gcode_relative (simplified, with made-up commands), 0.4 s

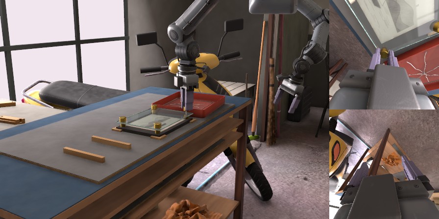R -67 -121 832, 30 0 -95, -73 65 -23, 94. L 247 422 930, 0 0 -100, 69 -73 0, 23. Base. Camera -167 1670 1260, 36 -90 -25, -93 -37 0

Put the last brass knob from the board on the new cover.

T2 G91 G1 X0.3 Y-0.2 Z-1.6 A0.0 B0.0 C0.0 S0.8
